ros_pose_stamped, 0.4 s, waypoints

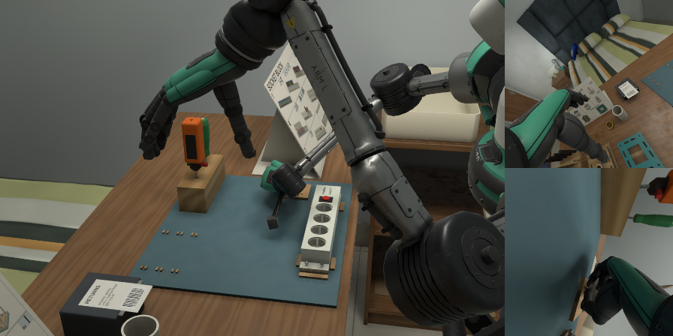R 494 -388 22, -36 -73 -58, 90 -44 0, 0, tips 18 35 106, 19 54 108, 7 43 69, -10 41 61, -22 40 55. L 496 299 462, 1 -1 -100, -100 0 -1, 96, tips 15 12 123, 21 -106 124, 4 -106 125, -13 -107 122, -28 -104 102. Base. Camera 287 948 775, 20 -87 -45, -98 -20 -3
right_pose: {position: {x: 0.4938, y: -0.3878, z: 0.0220}, orientation: {x: 0.753, y: 0.470, z: -0.390, w: 0.244}}
right_gripper: {position: 0.0000}
right_thumb: {thumb_x: 0.0179, thumb_y: 0.0350, thumb_z: 0.1061}
right_index: {index_x: 0.0191, index_y: 0.0539, index_z: 0.1080}
right_middle: {middle_x: 0.0067, middle_y: 0.0433, middle_z: 0.0686}
right_ring: {ring_x: -0.0103, ring_y: 0.0407, ring_z: 0.0605}
right_little: {little_x: -0.0217, little_y: 0.0402, little_z: 0.0547}
left_pose: {position: {x: 0.4964, y: 0.2989, z: 0.4621}, orientation: {x: 0.707, y: -0.707, z: 0.004, w: 0.000}}
left_gripper: {position: 0.0960}
left_thumb: {thumb_x: 0.0151, thumb_y: 0.0120, thumb_z: 0.1231}
left_index: {index_x: 0.0211, index_y: -0.1057, index_z: 0.1242}
left_middle: {middle_x: 0.0040, middle_y: -0.1062, middle_z: 0.1253}
left_ring: {ring_x: -0.0125, ring_y: -0.1069, ring_z: 0.1216}
left_little: {little_x: -0.0281, little_y: -0.1044, little_z: 0.1022}
base: {forward: 0.0000, left: 0.0000, turn_left: 0.000}

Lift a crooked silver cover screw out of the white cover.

right_pose: {position: {x: 0.4941, y: -0.3878, z: 0.0203}, orientation: {x: 0.753, y: 0.470, z: -0.390, w: 0.244}}
right_gripper: {position: 0.0001}
right_thumb: {thumb_x: 0.0175, thumb_y: 0.0376, thumb_z: 0.1056}
right_index: {index_x: 0.0196, index_y: 0.0510, index_z: 0.1060}
right_middle: {middle_x: 0.0066, middle_y: 0.0433, middle_z: 0.0686}
right_ring: {ring_x: -0.0095, ring_y: 0.0409, ring_z: 0.0612}
right_little: {little_x: -0.0214, little_y: 0.0404, little_z: 0.0556}
left_pose: {position: {x: 0.4963, y: 0.2988, z: 0.4621}, orientation: {x: 0.708, y: -0.707, z: 0.000, w: 0.000}}
base: {forward: -0.0003, left: 0.0001, turn_left: -0.001}
